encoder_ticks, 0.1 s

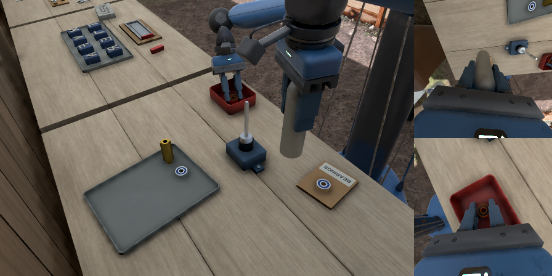R joints 46 -7 90 36 -89 80, 374 -331 25, 36 47 -81, 79 -61 0, 28. L joints -21 47 64 0 -111 166, 637 -5 274, -1 -1 -100, -59 -81 1, 37. Torso joints 818. Base. Camera 1015 162 591, -53 -52 -67, -65 76 -7
2570,1971,3075,2455,1030,2953,28,1804,2580,2774,2053,787,3932,37,818,0,0,2048

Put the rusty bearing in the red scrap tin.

2567,1973,3064,2456,1039,2951,43,1804,2582,2773,2053,786,3932,28,818,0,0,2048
